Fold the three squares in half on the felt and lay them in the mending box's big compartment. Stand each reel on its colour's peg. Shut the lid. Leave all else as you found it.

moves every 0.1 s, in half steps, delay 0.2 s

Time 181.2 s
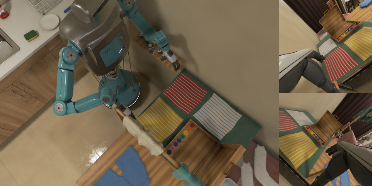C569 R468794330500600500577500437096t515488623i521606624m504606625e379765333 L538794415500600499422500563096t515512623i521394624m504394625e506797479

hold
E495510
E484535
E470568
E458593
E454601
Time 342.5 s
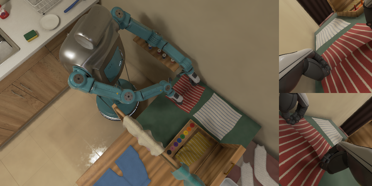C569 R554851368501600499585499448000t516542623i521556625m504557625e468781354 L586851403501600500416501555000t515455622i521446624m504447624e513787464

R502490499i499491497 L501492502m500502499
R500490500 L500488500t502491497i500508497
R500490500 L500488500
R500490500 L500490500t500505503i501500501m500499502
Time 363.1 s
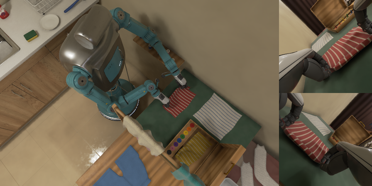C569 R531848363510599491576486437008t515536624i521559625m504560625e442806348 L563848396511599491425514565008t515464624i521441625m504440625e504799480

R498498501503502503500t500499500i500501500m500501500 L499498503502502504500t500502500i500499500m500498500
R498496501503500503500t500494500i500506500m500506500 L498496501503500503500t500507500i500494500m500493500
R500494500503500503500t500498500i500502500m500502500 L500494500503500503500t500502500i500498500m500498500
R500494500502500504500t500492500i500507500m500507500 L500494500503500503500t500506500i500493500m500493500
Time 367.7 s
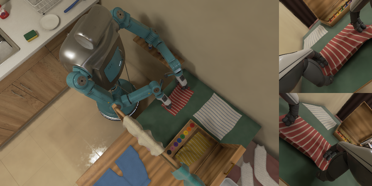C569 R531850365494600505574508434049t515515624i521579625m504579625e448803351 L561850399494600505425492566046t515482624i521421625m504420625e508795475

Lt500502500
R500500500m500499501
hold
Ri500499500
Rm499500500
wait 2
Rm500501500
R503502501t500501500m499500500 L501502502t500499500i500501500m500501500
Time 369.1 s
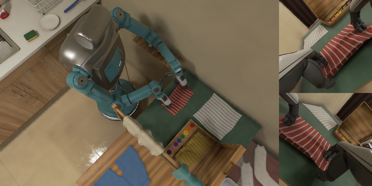C569 R531850365494600506574508434045t515517624i521578625m504577625e448803351 L561850400494600505425492566048t515484624i521421625m504421625e508795475

R498502505t500500501i500499500 L496504506t500499500i500501500
R496502506t500503500i500498500m500499500 L494502507t500498500
R497502508t500501500i500499500 L494504507t500494500i500505500m500502500
R495502509t500503499i500498500 L494504507t500499500i500504500m500503500
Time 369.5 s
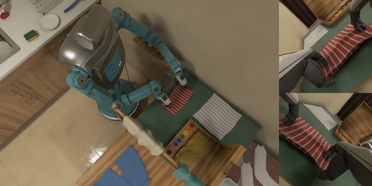C569 R531850366494600506574508434044t515518625i521577625m504577625e448803351 L561850400494600505425492566047t515483624i521421625m504421625e508795476

R495502509t500506499i500496500m500498500 L495504509t500497500m500502500
R492502508t499500500i500498500m500497500 L493502510t500501500i500501500
R492502508t500503500i500497500m500498500 L493504510t500499500i500502500
R492502508t500498500i500499500 L491504510t500494499i500505499m500502500
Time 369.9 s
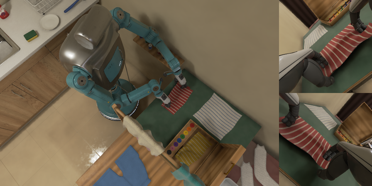C569 R530850368494600506574508434037t515522624i521574625m504575625e447804352 L559850402494600505425492566041t515480624i521423625m504424625e508796478

R491502510t500501500 L491504510t500499500i500504500m500503500
R490502511t500505500i500496500m500498500 L490502511t500498500i500502500m500501500
R491502510t500499500i501500500m500501500 L490502511t500502500
R494502507t500503500i500496500m500498500 Lt500499500i500502500m500500501
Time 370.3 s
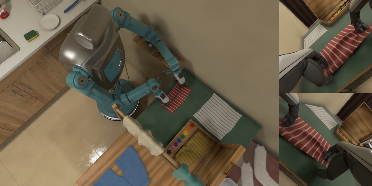C569 R528850370494600506574508434034t515524624i521572625m504574625e446805353 L557850404494600505425492566037t515478624i521426625m504425625e507796481

Rt500497500i500501500 L497502503t500493499i500505499m500502500
Rm500497500 Lt501488498i499509499m500504499
Rm500497500 Lt500502500i500499500m500501500
Li500497501m500501501
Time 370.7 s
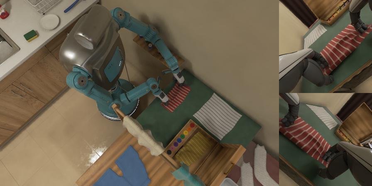C569 R527850370494600506574508434035t515523624i521572625m504573625e445805353 L557850405494600505425492566028t516472623i521431625m504426625e506796482

Lm500501501
hold
R500500500i500501500m500500501 Li500499500
R500494500 L500496500
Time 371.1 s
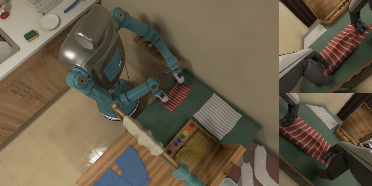C569 R527850370494600506574509434035t515522624i521572625m504571625e445805353 L557850405494600505425492566035t515478624i521428625m504427625e506796482

R500488500499500498500t500499500i500502500m500501500 L500490500499500498500
R501486497i500501500 L502486499
R501488497497500499500i500499500 L502488499
R504488498497500497500i500499500m500501500 L502488499497500497500
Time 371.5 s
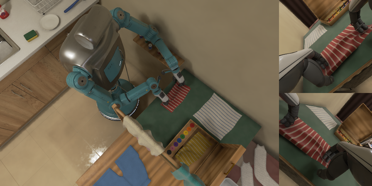C569 R527848370494600505575508434037t515521624i521574625m504572625e445805353 L557848405494600505425492566035t515478624i521427625m504428626e506796483

R505490498 L504490498
R506494493497500497500 L505494502497498497500
R506494493496500495500 L504492500496500495500
R508494492 L505496502
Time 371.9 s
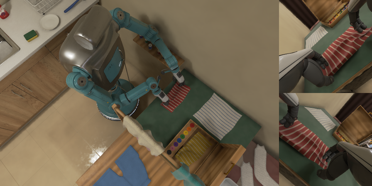C569 R528846369496600503575505434037t515521624i521573625m504573625e445805352 L557846403496600503425495566035t515478624i521427625m504428626e506796483

R508496492497500497500 L505498502497500497500
R507498495
hold
hold
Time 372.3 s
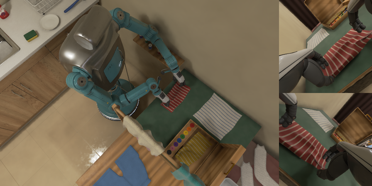C569 R529845366499600501575502434037t515521624i521573625m504573625e445805351 L557845402499600501425498567035t515478624i521427625m504428626e506796483

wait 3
R503498507
R504498509
hold
hold
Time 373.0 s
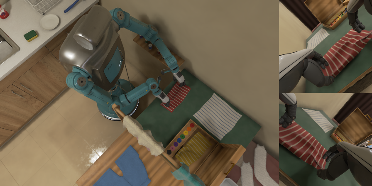C569 R529845367499600501575502434037t515521624i521573625m504573625e446805351 L557845402499600501425498566035t515478624i521427625m504428626e506796484

hold
Le495506498
Le486516493
Le481520487
hold
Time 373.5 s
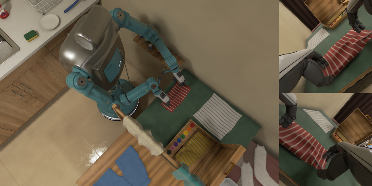C569 R530845368499600501575502434037t515521624i521573625m504573625e446805352 L558845404499600501425498566035t515478624i521427625m504428626e505798483

hold
hold
hold
hold
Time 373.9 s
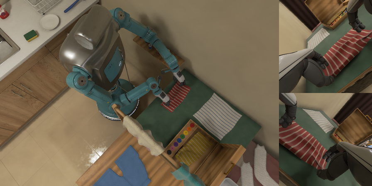C569 R530845368499600501575502434037t515521624i521573625m504573625e446805352 L558845403499600501425498566035t515478624i521427625m504428626e503799482

R500508500498500496500 L496506500498500496500i500501500
R500514500496500495500t500504500i500498500m500499500 L495512502498500495500m500501500
R500514500496500495500t500501500i500499500 L493514503496500495500t500496500i500503500m500502500
R500512500496500495500t500504500i500497500m500498500 L495512502496500495500t500499500i500501500m500501500
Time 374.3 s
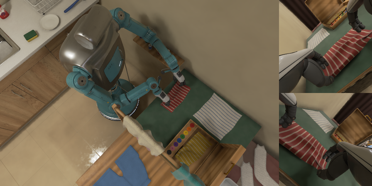C569 R530847368500600500575499434036t515521624i521572625m504573625e445805352 L557847404501600500425500566035t515478624i521428625m504428626e502800483

R500512500t500499500i500499500m500499500 L498512501
R500512500i500500501 L500510500499500498500
R500510500499500498500i500501500 L499510498
R500510500 L499510498499500498500
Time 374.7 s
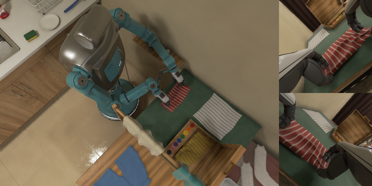C569 R530849367502600498575497434033t515523624i521571626m504571625e444806352 L557849404503600498425503566032t515477624i521429625m504429626e500802484

R500508500 L500508500
R500506500 L500506500
R500504500 L500504500
hold
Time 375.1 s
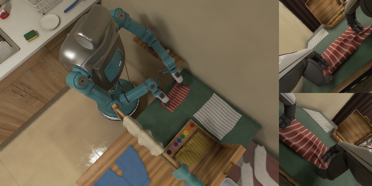C569 R530851367503600497575496434034t515522624i521571625m504571625e444806352 L556850404504600498425504566033t515477624i521429625m504429626e500802484

Rt500500501
Lt500500501
Rt500502501i500499500m500499500 Lt500499501i500501500m500501500
Rt501503500i500497500m500498500 Lt500497500i500503500m500502500
Rt501508498i500494499m500496499 Lt500492498i500507499m500504499
Rt501513497i500491498m500495499 Lt501487497i500509498m500506498
Rt501511498i500494499 Lt501491498i500506499m500504499
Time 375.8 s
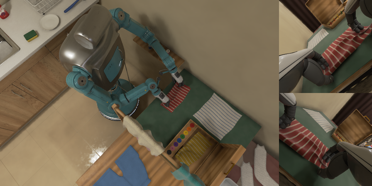C569 R530851368503600498575496434029t515524624i521568625m504569625e444806352 L556850404504600498425504566028t515475624i521432625m504431625e500802484

Rt501510498i500494499m500496499 Lt501490498i500506499m500504499
Rt501507498i500495499m500496499 Lt500495499m500503500
Rt500504499i500497500m500497500 Lt500493499i500505499m500504500
Rt499491503i500505502m500501502 Lt500497499
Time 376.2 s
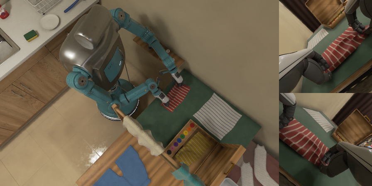C569 R530851367503600497575496434009t516538622i521560623m504564624e444806352 L556851404504600498425504566010t516463622i521440624m504437624e500802484

Rt499492503i500505502 Lt500497500m500503500
Rt500500501i500499500m500499500 Lt500500501
Rt499496501i500501500m500500501 Lt499503501i500499501
R500504500t499499500i500500501m500499500
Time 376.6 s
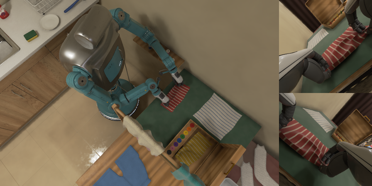C569 R530851367503600497575496434015t516533624i521563625m504564625e444806352 L556851404504600498425504566004t516461622i521443623m504440624e500802484

Rt499497501i500501501 Lt500503501
Lt500503501i500499501m500500501
Rt499497501 Lt500503501i500498501
R500504500 L501502502
Rt499496501
Lt499504502i500496501m500496501
Rt499498501i500498500m500498500 Lt499504501i500498500m500499500
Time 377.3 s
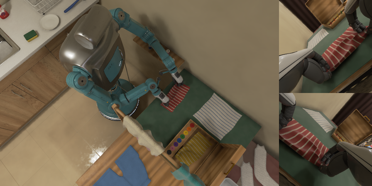C569 R530851367503600497575496434014t515533624i521562626m504563625e444806352 L556851404504600497425504566009t516465623i521441625m504441625e500802484

Rt500502500i500497499m500499500 Lt499503501i500498500m500498500
Rt500507498i500494498m500498499 L500504500t499501501i500501500m500501500
Rt501512496i500491497m500496498 Lt500497500i500502500m500501500
Rt501514495i499491497 Lt501491497i500506498m500503499
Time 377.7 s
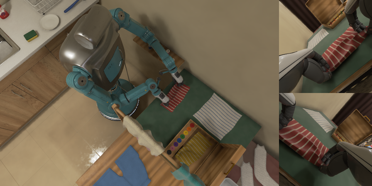C569 R530851368503600498575496434008t515536623i521558624m504561624e444806352 L556850404504600497425504566011t515466624i521439625m504439625e500802484

Rm500497499 Lt501485495i499509497m500505498
hold
hold
Rm500498500 Li500505498
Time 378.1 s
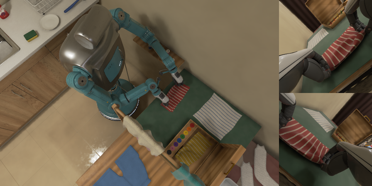C569 R530851367503600497575496434001t515541622i520555624m504558624e444806352 L556851404504600498425504566000t516459622i521444624m504443624e500802484

Li500506498m500503499
Lt501491497
Ri500494498
Rt501508497
Lm500503499
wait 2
R503492497 L503494497
R504484494499498498500 L504486494
R508478492m500498499 L507478490497500499500t500491496i500507498
R509476491 L509474490
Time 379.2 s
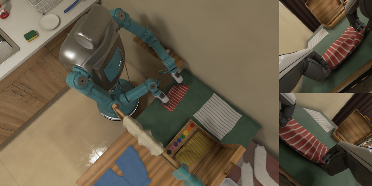C569 R530850367503600497575496434000t515541622i521555624m504557624e444806352 L557850403504600498425504566000t516458622i521444624m504445623e500802483

R511472491500498500500 L510472487
R512472488e513488485 L511470484t501491497m500501500
R512468484497498497500 L512468484497500497500
R514464483493498494500 L514462483495498493500
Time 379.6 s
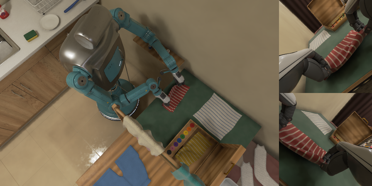C569 R533844365504600497576495435000t515541622i521555624m504557623e446804350 L559844400504600497425505566000t516458622i521444624m504446623e502800481

R517458479492500492500 L517458479494498492500t501491497i499508497
R518454477495500493500 L521454473492498492500m500501500
R519454474495498493500 L525454472492500492500t501490496
R523452472494498492500 L525454472494500492500
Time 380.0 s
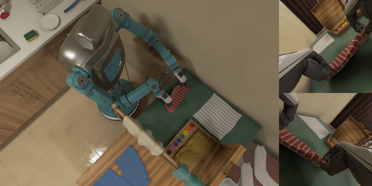C569 R536836361508599493576489436000t515541622i521555624m504557623e448802347 L562836397509599493425511565000t516457622i521444624m504446623e505799478

R523456472494500492500 L525456472493498490500
R521460473493500494500 L525460473491498491500
R522464475493500494500 L524464474492500492500
R522468475495500493500 L524466474495500493500
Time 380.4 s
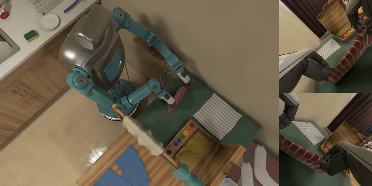C569 R541825354514598488576482437000t515541622i521555624m504557623e451798344 L568825389516598487425520563000t515457622i521444625m504446624e507796473

R522470475495500493500 L524470474494500492500
R522472475495500493500e511480484 L523472472494500492500
R523474477495500493500 L525474473494500492500
R524476476495500493500 L525474473492500492500
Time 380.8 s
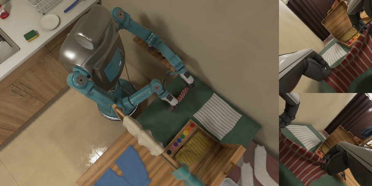C569 R545819349518597485575476438000t515541622i521555624m504557623e453795342 L573819384520597483427526563000t515457622i521444625m504446624e509793469

R524478474495500493500 L526478475493500494500
R523480477495500493500 L524482476495500493500
R513488485 L514488483
hold
